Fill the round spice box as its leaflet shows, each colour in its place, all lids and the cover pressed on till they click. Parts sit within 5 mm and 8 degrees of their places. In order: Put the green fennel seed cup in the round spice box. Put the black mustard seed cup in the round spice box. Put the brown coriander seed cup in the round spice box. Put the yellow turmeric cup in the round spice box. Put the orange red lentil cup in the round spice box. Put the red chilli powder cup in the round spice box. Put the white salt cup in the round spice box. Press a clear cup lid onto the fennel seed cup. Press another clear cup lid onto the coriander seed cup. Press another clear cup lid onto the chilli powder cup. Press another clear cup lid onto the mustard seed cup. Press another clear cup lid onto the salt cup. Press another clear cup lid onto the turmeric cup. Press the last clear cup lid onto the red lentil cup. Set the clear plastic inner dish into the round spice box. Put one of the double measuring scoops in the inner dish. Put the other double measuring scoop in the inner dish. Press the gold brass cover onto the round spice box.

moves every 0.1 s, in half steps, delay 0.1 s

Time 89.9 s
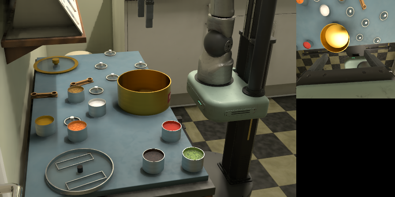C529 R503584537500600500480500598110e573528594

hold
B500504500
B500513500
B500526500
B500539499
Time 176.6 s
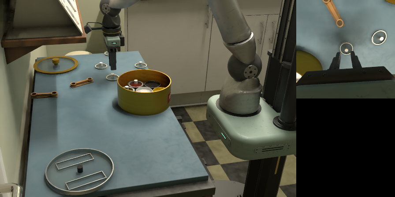C529 R473639567500600500479500598030e547538538

hold
R500500500
hold
R500502500
R500512500
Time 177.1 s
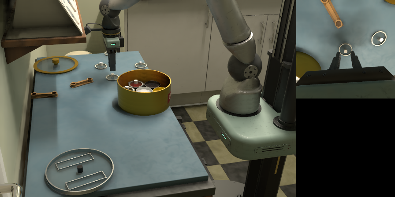C529 R473640568500600500479500598030e547539538

R500522500
R500528500
R500528500
R500522500
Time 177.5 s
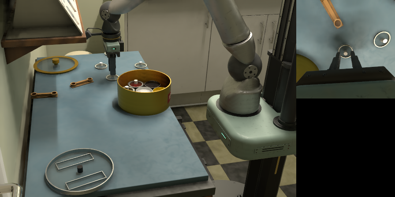C529 R473645568500600500479500598030e544540538

R500514500
R500508500
R500506500
hold
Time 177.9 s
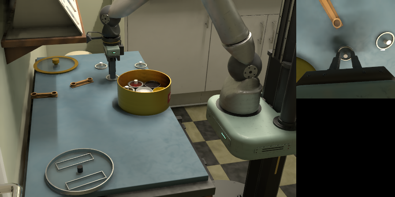C529 R473648568500600500479500598030e543541538

hold
R500500500500500500470
hold
hold
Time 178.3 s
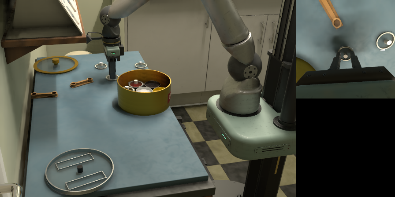C529 R473648568500600500479500598010e543541538

hold
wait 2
R501478497
R502454492
R513434478
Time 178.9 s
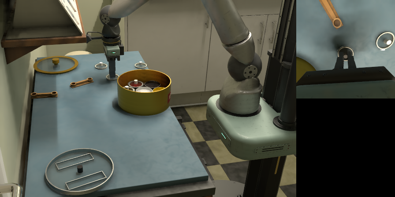C529 R473644567500600500479500598011e546539538

R526426461
R541428448
R551440441
R560454436
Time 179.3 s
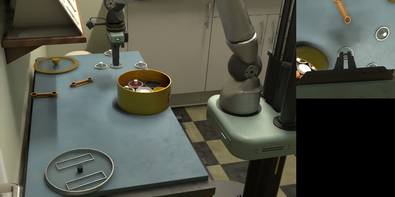C529 R480629558500600500480499598011e562532537

R566464435
R569476433
R572488434
R572504441
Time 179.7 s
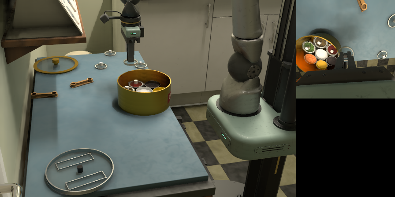C529 R495622543500600500480499598011e581529540

R570520449
R554538465
R535546481
R519538493
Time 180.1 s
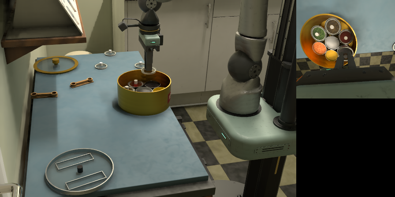C529 R508628534500600500480500598011e588528542

R509526499
R501514502
hold
hold
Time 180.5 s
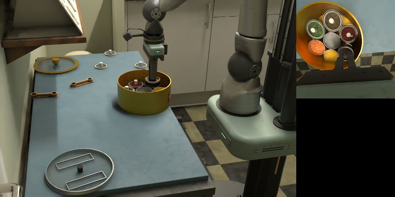C529 R510633533500600500480500598011e587528542

R498508501
R498516501
R498516501
R500514500
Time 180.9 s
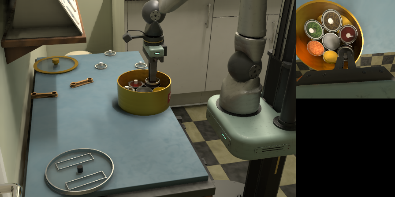C529 R510635533500600500480500598011e586528541

R500514500
R500514500
R500514500
R500512500
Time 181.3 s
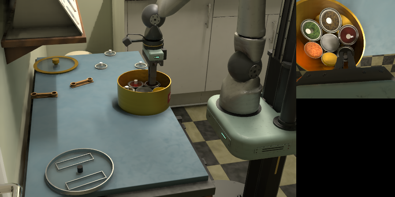C529 R510638533500600500480500598011e584528541

R500510500
hold
R500506500
R500500500
R500492500
R500486500
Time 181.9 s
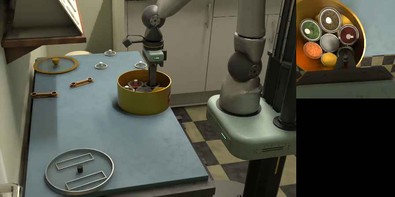C529 R510638533500600500480500598011e584528541

hold
R500496500
hold
hold
R500506500
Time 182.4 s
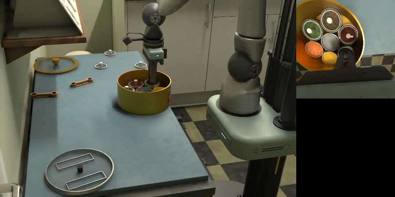C529 R510636534500600500479500598011e585528541

R500510500
R500508500
R500504500500500500514
R500502500500500500510
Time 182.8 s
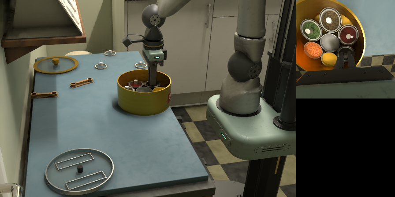C529 R510638533500600500480500598013e584528541

hold
hold
hold
hold
R500478500
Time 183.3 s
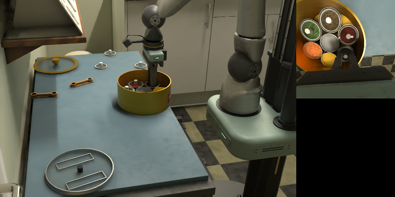C529 R510638533500600500480500598021e584528541

R500456500
R500448507
R496450516
R492462545
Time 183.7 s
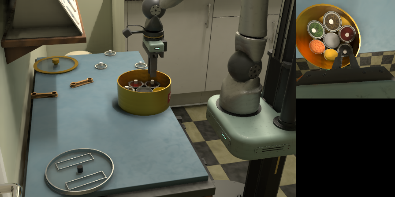C529 R509627535500600500479500598021e590528543

R487480573500500500509
R486498590
R486510597
R485516600
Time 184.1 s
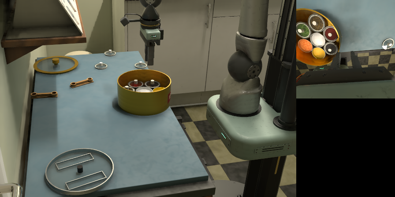C529 R506626557500600500479500598030e587528543

R485522600500500500500
R484526598
R484528598
R485530595
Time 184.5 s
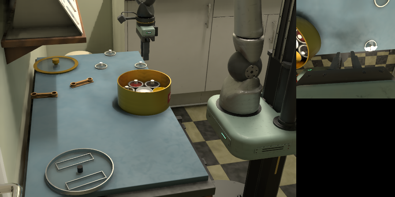C529 R503632579500600499479501598030e575529543

R487530592
R489528579e436518506
R491526563
R493520544
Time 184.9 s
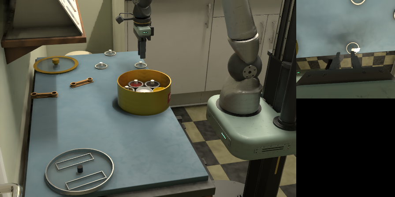C529 R500638594500600499479501598030e560533544

R496512528
R498506513
hold
hold
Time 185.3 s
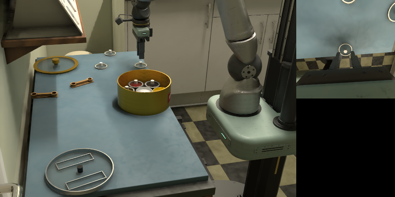C529 R500639598500600500479500598030e557534546

hold
hold
R500512500
R501524497
R499528498
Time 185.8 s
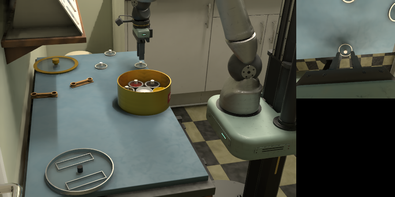C529 R500642598500600500479500598030e556535546

R500528500
R500522500
R500516500
R500510500
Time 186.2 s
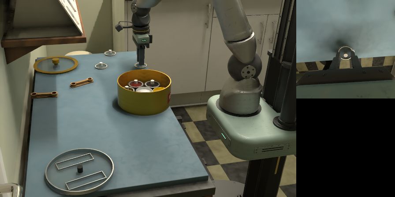C529 R500647598500600500479500598030e553536546

hold
hold
R500502500500500500470
hold
hold
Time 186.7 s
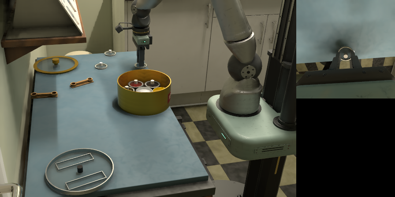C529 R500648598500600500479500598011e552536546

hold
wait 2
R501482486
R501464467
R500452442
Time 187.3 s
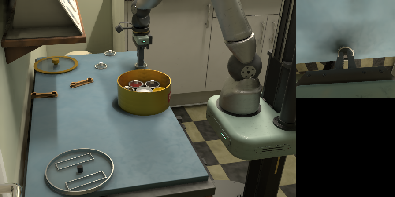C529 R500645595500600500479500598011e557535545

R499446421
R502444410
R503448407
R504452405
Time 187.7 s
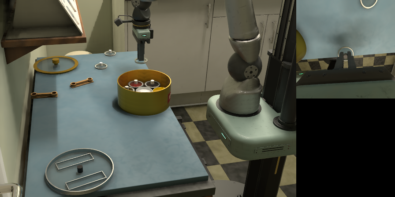C529 R500633578500600500479500598011e573530542

R504456405
R504464402
R504470397
R506480396
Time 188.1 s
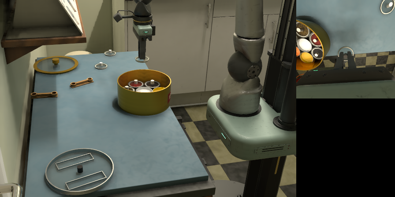C529 R501623553500600500479500598011e584528542

R506492396
R504508397
R504522402
R503536419
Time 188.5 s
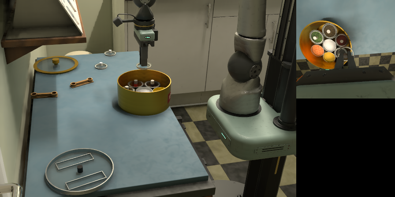C529 R502624532500600500479500598011e584528540

R502540441
R501536467
R499526487
R499514498
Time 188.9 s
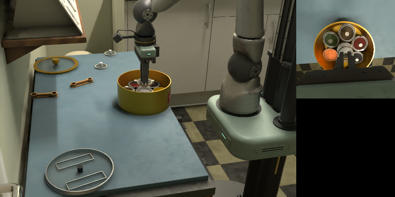C529 R503632521500600500479500598011e580529537

R500504500
hold
hold
R500510500
